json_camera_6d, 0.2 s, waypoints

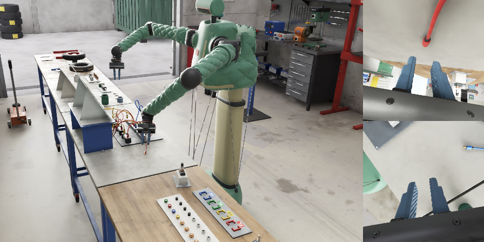R -498 -330 2786, 0 100 6, -100 1 -8, 21. L -223 134 2237, -2 89 -46, 100 2 -1, 26. Base. Camera 1866, 2 -92 -38
{"right": {"position": [-0.498, -0.330, 2.786], "rotation": [0.080, 0.057, -0.995, -0.997, 0.008, -0.079], "gripper": 0.021}, "left": {"position": [-0.223, 0.134, 2.237], "rotation": [-0.004, 0.462, 0.887, 1.000, 0.023, -0.007], "gripper": 0.026}, "base": [0.000, 0.000, 0.000]}

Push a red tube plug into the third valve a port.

{"right": {"position": [-0.499, -0.330, 2.787], "rotation": [0.080, 0.058, -0.995, -0.997, 0.008, -0.079], "gripper": 0.021}, "left": {"position": [-0.224, 0.135, 2.238], "rotation": [-0.005, 0.461, 0.887, 1.000, 0.023, -0.007], "gripper": 0.026}, "base": [0.000, 0.000, 0.001]}
